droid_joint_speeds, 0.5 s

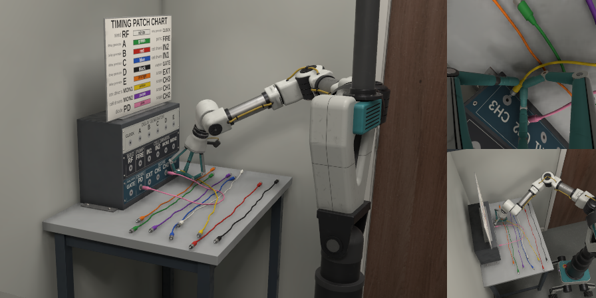R joints 95 50 -117 89 69 -51 -67, 743 -366 2, 41 -6 -91, -41 88 -24, 5, tips 0 -11 166, 5 6 165, -4 7 166. Torso joints 363. Base. Camera -414 1269 656, 50 -83 -26, -85 -52 2

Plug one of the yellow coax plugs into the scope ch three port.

[0.01, -0.02, 0.02, -0.04, 0.02, -0.01, -0.03, 1.00, 0.000, -0.005, 0.003, 0.010, 0.005, 0.006, -0.010, 0.005, 0.008, 0.000, 0.000, 0.000, 0.000]
